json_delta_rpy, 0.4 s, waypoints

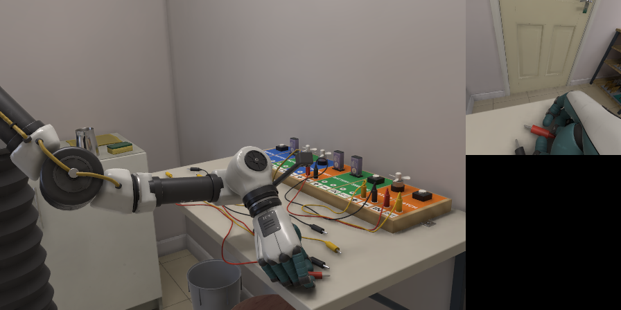R 423 -630 857, 33 -35 -88, -73 -68 0, 7, tips 17 31 106, 18 63 108, 6 43 74, -10 40 66, -22 39 60. Base. Camera -66 -1019 1261, 62 73 -28, 75 -66 -5

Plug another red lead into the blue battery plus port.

{"arm": {"position": {"x": 0.8, "y": 0.4, "z": -2.0}, "grip": 0.00, "thumb": {"thumb_x": 0.0, "thumb_y": 4.8, "thumb_z": 0.1}, "index": {"index_x": 0.0, "index_y": -4.2, "index_z": 0.0}, "middle": {"middle_x": 0.0, "middle_y": 0.1, "middle_z": 0.2}, "ring": {"ring_x": 0.0, "ring_y": 0.0, "ring_z": 0.2}, "little": {"little_x": 0.2, "little_y": 0.0, "little_z": 0.3}}}
